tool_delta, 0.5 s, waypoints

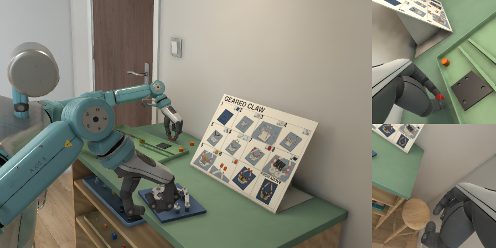R -49 367 597, 0 100 0, 96 0 27, 8, tips 18 30 107, 18 63 108, 6 43 74. L -33 541 1519, 0 100 0, -85 0 53, 2, tips 15 -34 124, 16 -58 125, 6 -44 66. Base. Camera 574, 1 30 95, 100 -5 0

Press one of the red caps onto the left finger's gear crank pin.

R500500500t500499500i500500500m500500500 L500500452500500500498t502488496i502511496m500500498 B500500500
